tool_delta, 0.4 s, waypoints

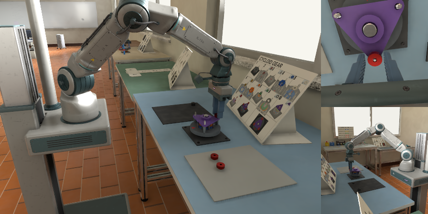R 225 355 849, 0 100 0, -21 0 98, 32. Base. Camera 441, 0 36 93, 100 1 0

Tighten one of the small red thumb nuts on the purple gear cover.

R500500500500500500468 B500500500
